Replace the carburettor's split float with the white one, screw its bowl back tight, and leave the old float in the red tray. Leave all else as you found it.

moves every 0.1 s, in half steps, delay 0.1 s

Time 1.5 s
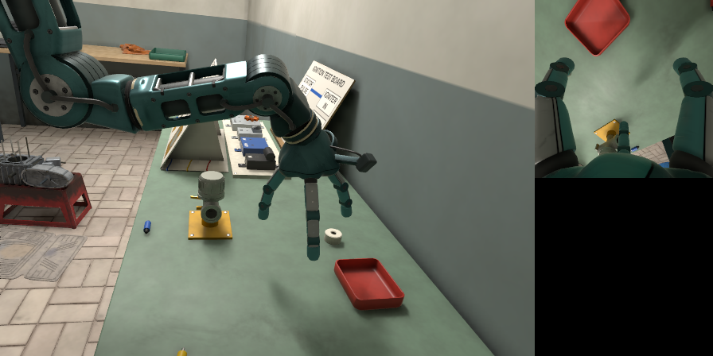C524 R527583381513599496414510449148t500416653i573542653m427542653e439535373

hold
R495496509501496498500t500506500i495497500m505497500
R485488523503488495500t500512500i490494500m510494500
R476482539505480491500t500511500i490494500m510494500
R469476551505474487500t500509500i491495500m509495500
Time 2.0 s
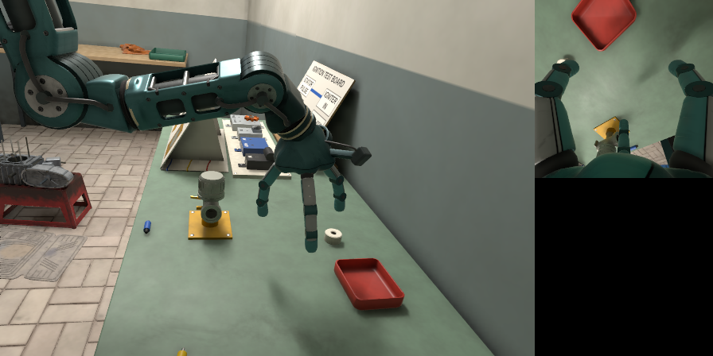C524 R524581386517599500419514443131t500426653i564537653m436537653e435536373

R466472557506472485500t500506500i491495500m509495500
R465472558504470484500t500505500i491495500m509495500
R465474558504470484500t500505500i491495500m509495500
R466474557504472484500t500507500i491495500m509495500
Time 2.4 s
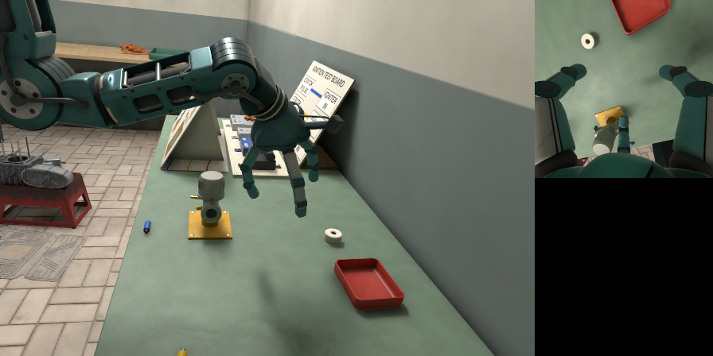C524 R517575399528596508436525427110t500434653i553531653m447531653e425537374

R468474558504472484500t500508500i491495500m509495500
R468474558504472481500t500508500i490494500m510494500
R471478548502476485500t500508500i490494500m510494500
R478484536501482489500t500508500i490494500m510494500
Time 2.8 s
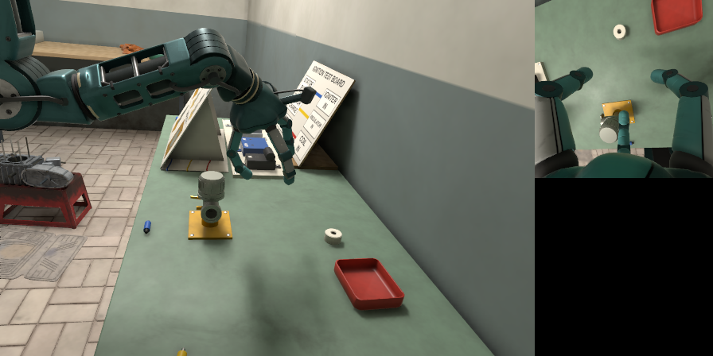C524 R510569411538591515455533417086t500443653i542524653m458524653e418538373

R487490523501490494500t500508500i496497500m504497500
Rt500508500i496498500m504498500
Rt500506500i499499500m501499500
Rt500508499i487493497m513493497
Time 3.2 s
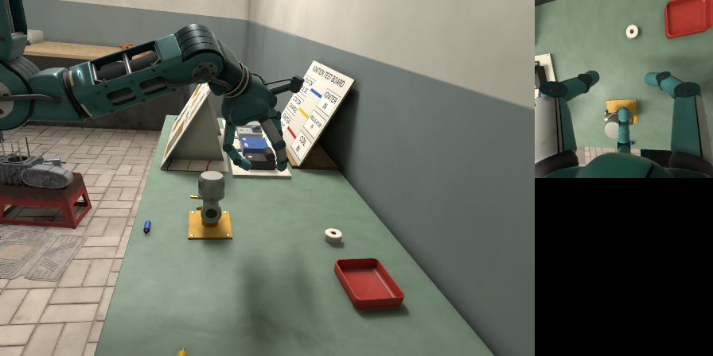C524 R509568414540590518460534415072t500452653i537521653m463521653e417538373

Rt500502500i499499500m501499500
Rt500504499i497498499m503498499 B500500496
Rt500502500i505503501m495503501 B500500485
B500500469
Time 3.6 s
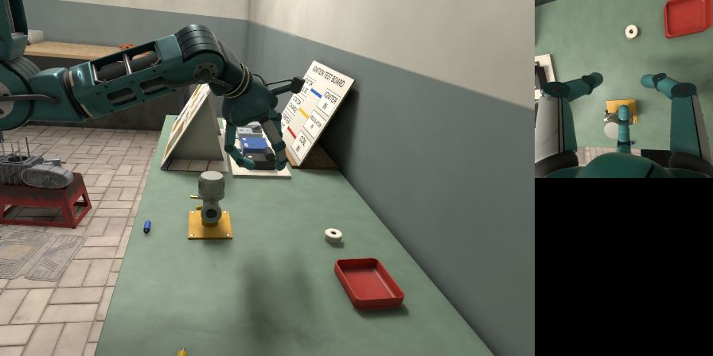C524 R509568413540590517459534415062t500457652i532519652m468519652e417538373

R501500498 B500500455
B500500444
R502500496 B500500435
B500500429
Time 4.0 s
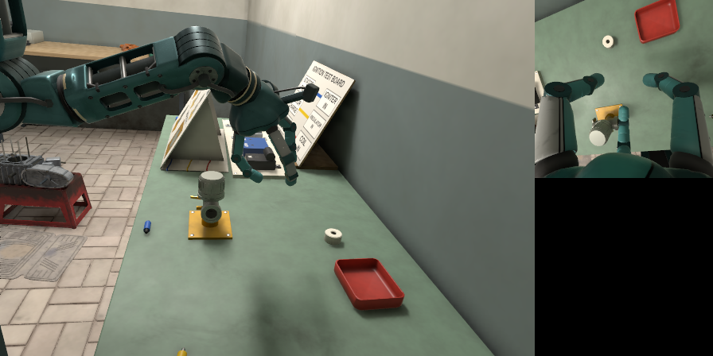C524 R515568396542590511448534422065t500459652i535520653m465520653e417538370

B500500427
B500500429
B500500434
B500500442
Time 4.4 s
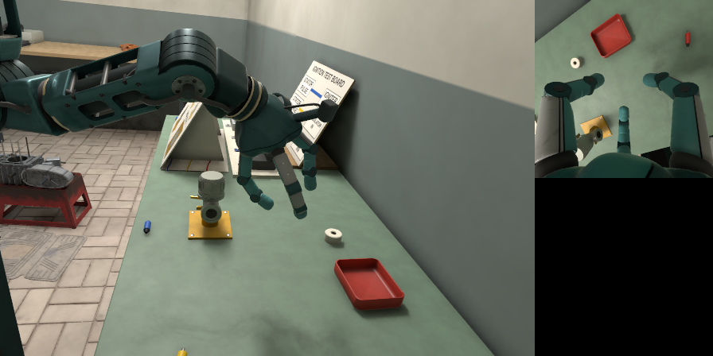C524 R518568370543590502432534435065t500459652i535520653m465520653e418538366

B500500453
R500500502 B500500466
B500500481
B498500497
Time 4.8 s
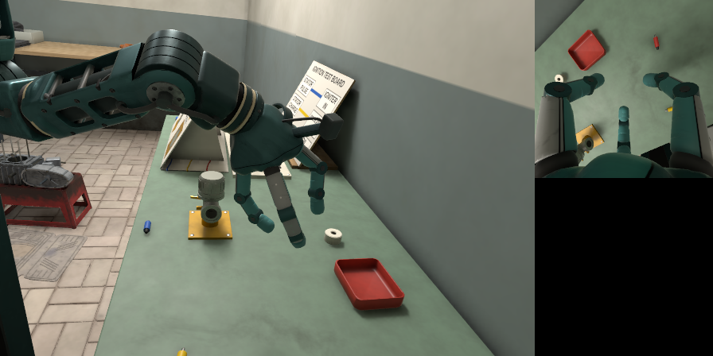C524 R517568354543590497424534444065t500459652i535520653m465520653e417538363

R500500504 B493500513
B484500529
B475499543
R492496504 B468498554
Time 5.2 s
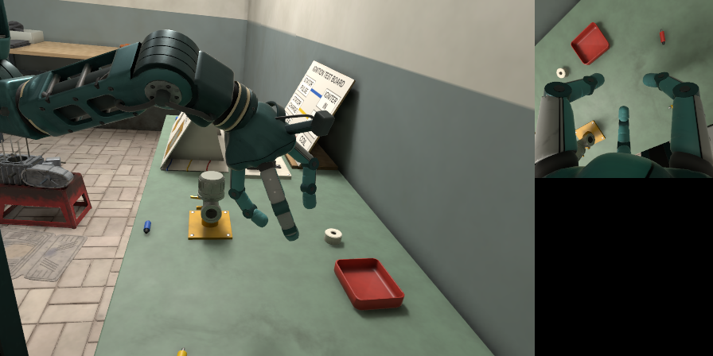C524 R513568365543590500428534439065t500459652i535520653m465520653e411538366

B463498563
R496498501500498498500 B459497568
B458497571
R502500499500500500500 B458497571
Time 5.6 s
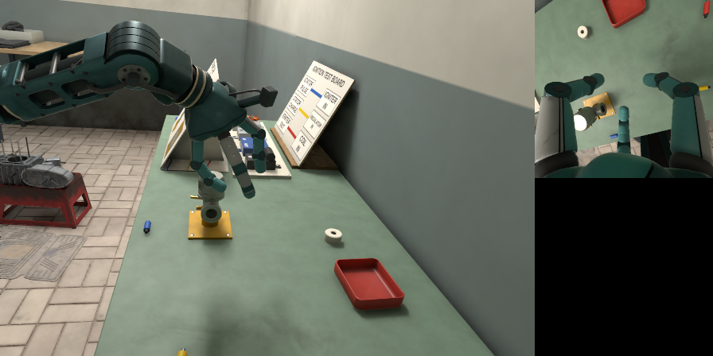C524 R493568392543590509443535425065t500459652i535520653m465520653e394538371

B460497566
B464498559
R501500498 B470498548
B478499537
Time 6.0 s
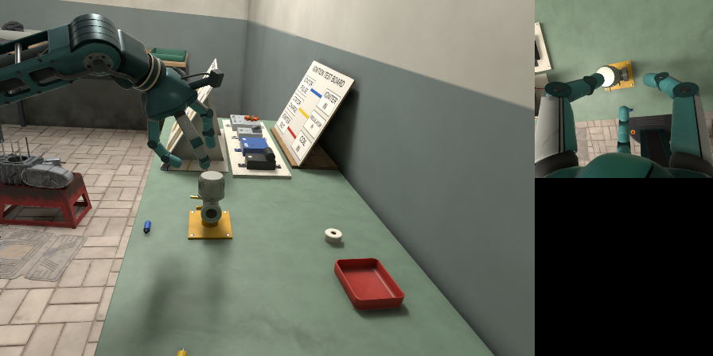C524 R471567411541590516457535416065t500459652i535520653m465520653e378538373

B486499523
hold
R506502497
R505502498
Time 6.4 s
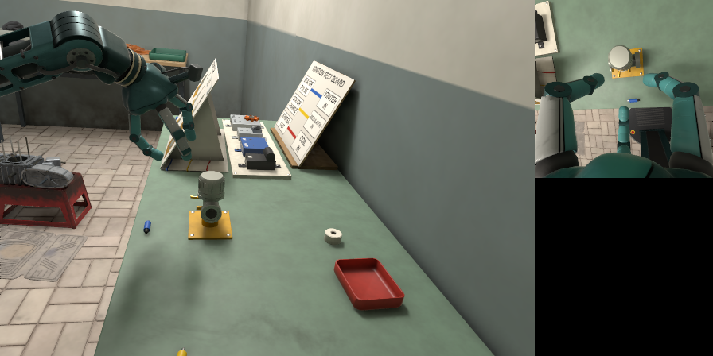C524 R466568414540590518461535415065t500459652i535520653m465520653e374538373

hold
hold
hold
hold
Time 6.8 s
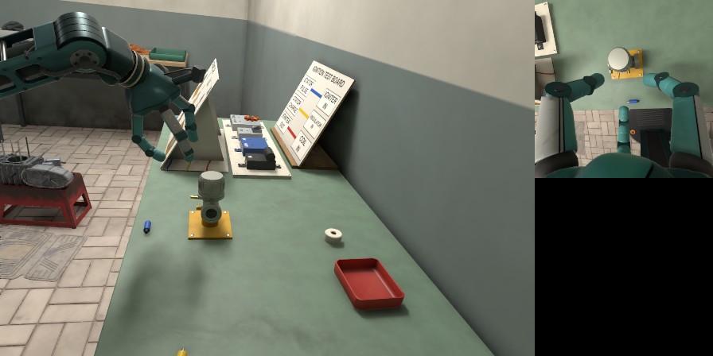C524 R466568414540590518461535415065t500459652i535520653m465520653e375538373

hold
R504500500499500502500
R511500504496500507500
R518500508492500514500
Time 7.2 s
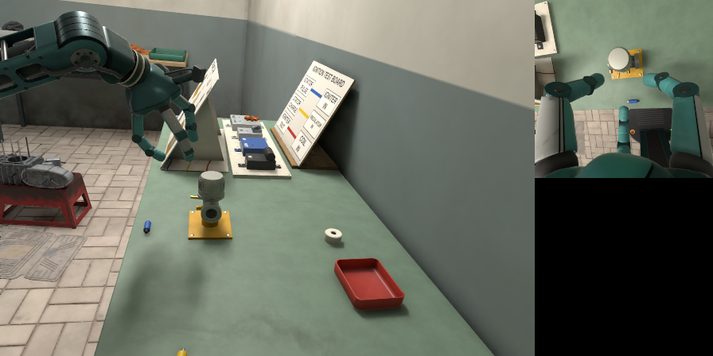C524 R467568414539591518460533414065t500459652i535520653m465520653e375538373

R530502512489500524500
R538502514486500529500
R541502516485502531500
R541502516483502530500
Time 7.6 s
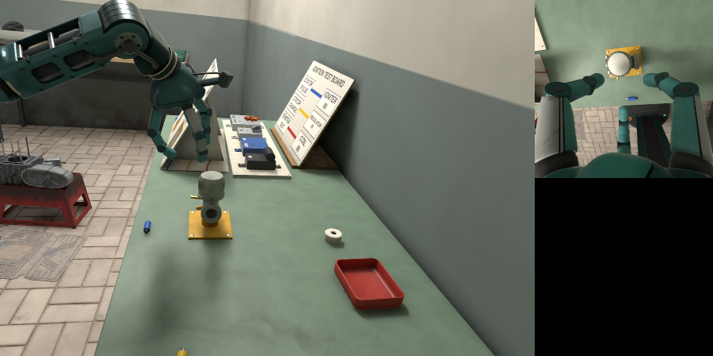C524 R473568417522597509456518412065t500459652i535520653m465520653e390536378

R541504516483500530500
R536508518486500529500
R525520512491500520500
R515528506494500510500
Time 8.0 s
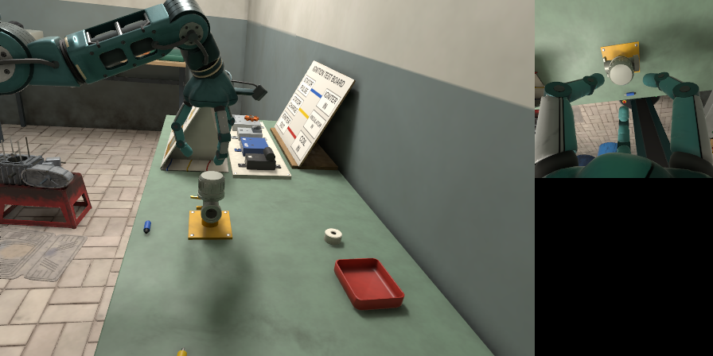C524 R481570420500600498453498412065t500459652i535520653m465520653e410529385

R503522502
hold
R498500499
hold
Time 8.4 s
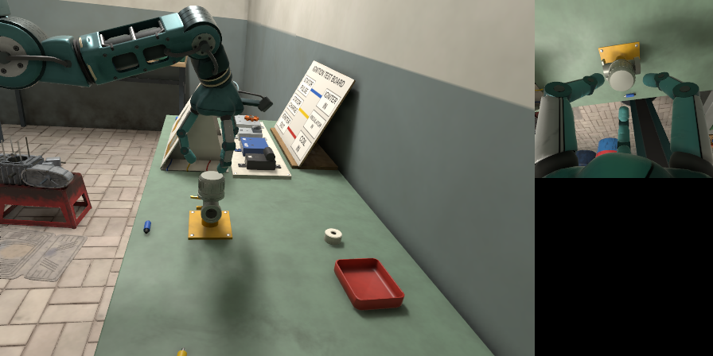C524 R482574421497600496453495412065t500459652i535520653m465520653e414527386

hold
hold
R501506503500510500500t500501500
R500512504499522502500t500501500i499500500m501500500
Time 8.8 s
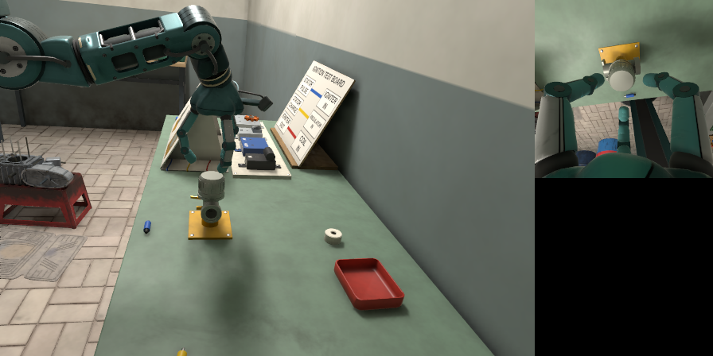C524 R482574421498600496453496412065t500459652i535520653m465520653e413527386

R497518505496530503500t500504499i495497499m505497499
R500524504496534503500t500501500i499499500m501499500
R501536503496534503500
R501544503497532501500t500501500i498499500m502499500
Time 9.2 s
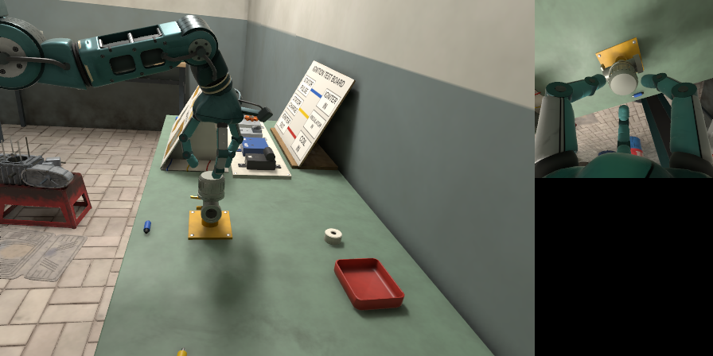C524 R482580422494600495432492427061t500461652i533519652m467519652e412528388

R499542502497528501500t500508500i496498500m504498500
R500534500497522501500t500510500
R500518500t500504500i496498500m504498500
Rt500499500i501500500m504498500
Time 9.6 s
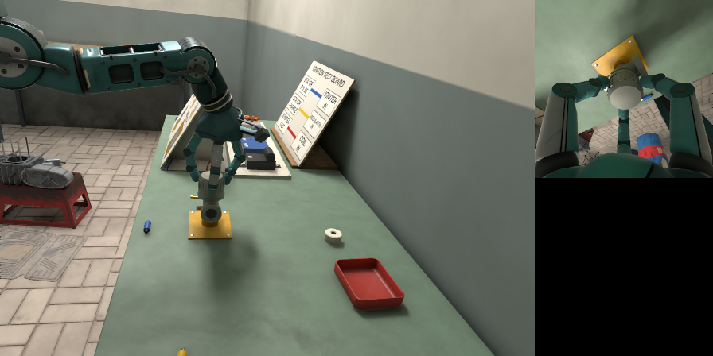C524 R482587422492600494421490439052t500468652i531518652m470517652e411528389

Rm504498500
Rt500512497i486492496m512493496
Rt500524491i472484487m526485487
R501500498500498500500t500532486i462478478m535480478
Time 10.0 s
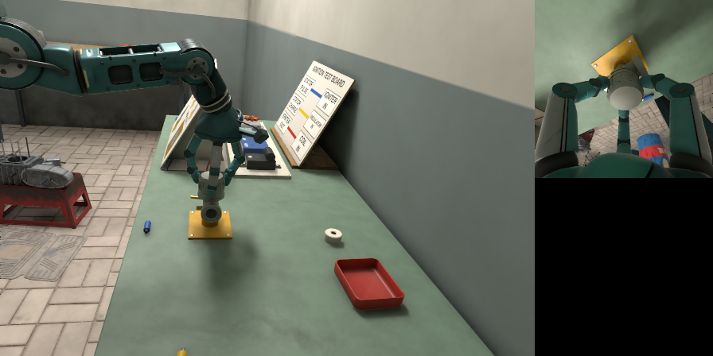C524 R482587422493600494421491439049t500468652i530517652m473516652e411528389

R500500500500490500500t500530486m535480478
R500500500500472500500
R498498499500452500500t500528487
R498498499500428500500i464480479m534481479
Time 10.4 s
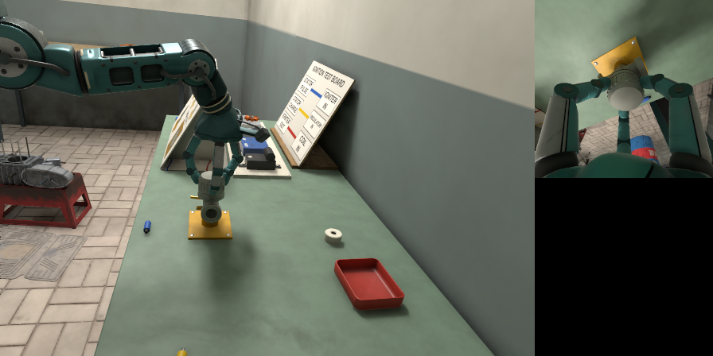C524 R482587422494600493430491429047t500470652i529517652m473515652e412528388

R498500499499408502500
R500500500499398502500
R501498498502396501500
R501498498502396501500
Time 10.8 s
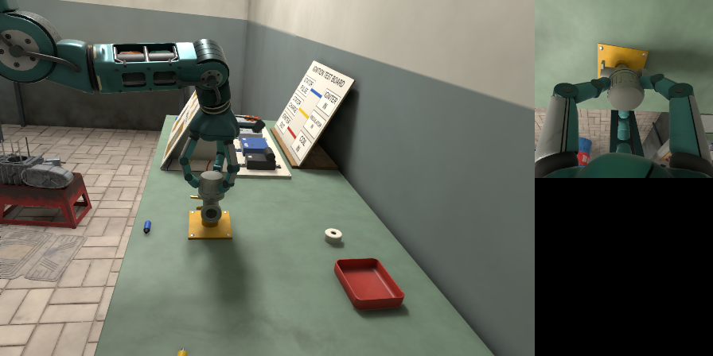C524 R481587422499600490490490401047t500470652i529517652m473515652e417525388

R502500501499396502500
R502498501499398502500
R502498501500398500500
R503498502500398500500
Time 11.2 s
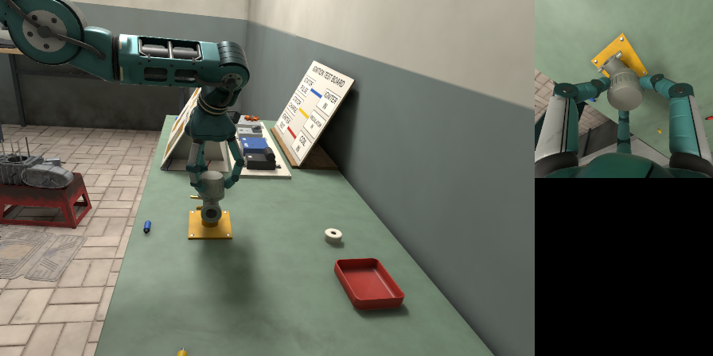C524 R481587421507600493569491429047t500470652i529517652m473515652e428516392

R503498502499398502500i464481479m534481479
R503498502499398502500i464481479m534481479
R503498504500396500500i464481479m534481479
R503498504498396499500i464481479m535481479
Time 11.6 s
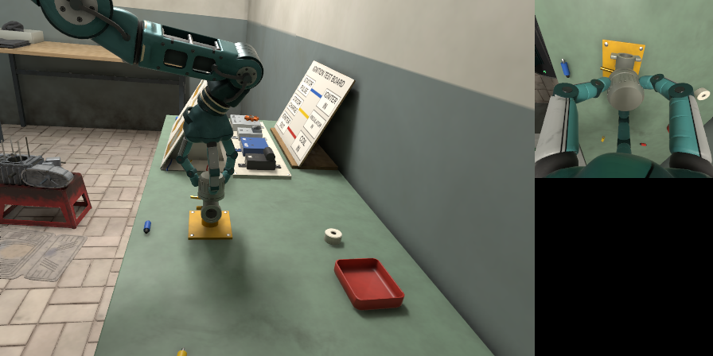C524 R481587421509600500600491496047t500470652i529517652m473516652e435507397

R503498504498396499500i464481479m535481479
R502498505500396500500i463481479m535481479
R502498505500396500500i463481479m535481479
R502498505499396497500i463481479m535481479
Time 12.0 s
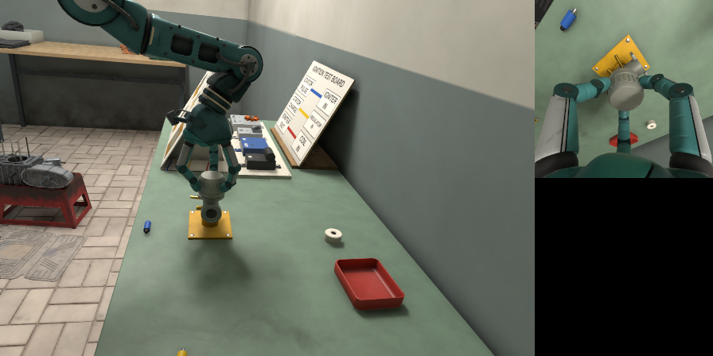C524 R482587421506600506574491566047t500470652i529517652m473515652e435506402

R501498507499396497500i463481479m535481479
R501498507499396497500i463482479m535481479
R499500506500398500500i464482479m535481479
R499500506500398500500i463482479m535481479
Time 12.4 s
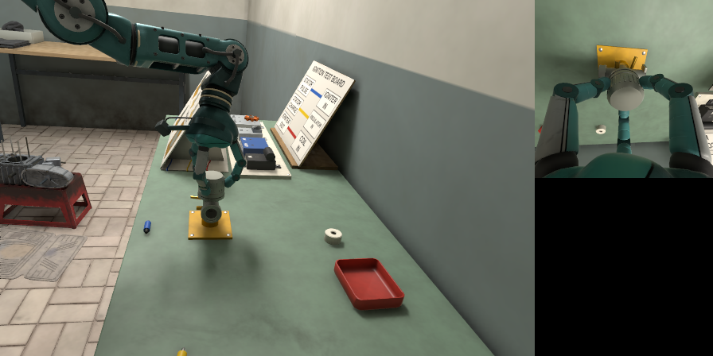C524 R482587421501600509517491598047t500469652i529517652m473515652e429512402

R499498506501396498500i463482479m535481479
R497498505501396498500i463482479m535481479
R497500505501398498500t500529486i463482479m535481479
R495500504501396498500i463482479m535481479
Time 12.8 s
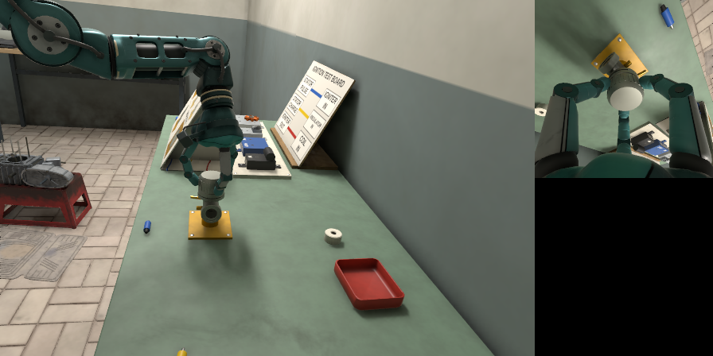C524 R482587421494600507436491576047t500469652i529517652m473515652e417522398

R495498504501398498500i463482479m535481479
R495500504500398500500i463482479m535481479
R496500503502400501500t500522491i471486486m527485486
R495498502503414499500t500508498i489495497m510495497
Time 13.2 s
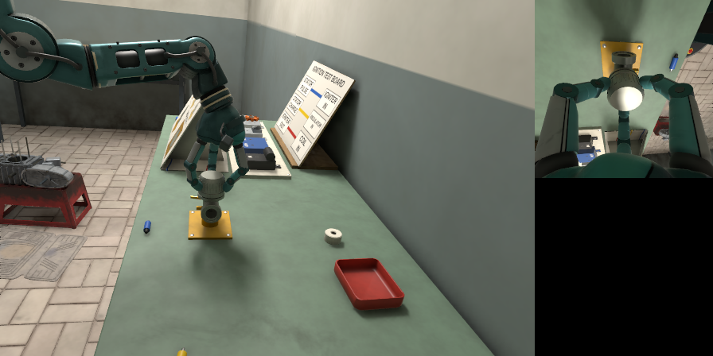C524 R482587422490600501401490512047t500469652i529517652m473515652e412527393

R496498503501434498500t500499500i500500501m499500500
R498500499501462498500t500499500i501500500
Rt500499500i501501500m499501500
Rt500499499i501501499m499501499
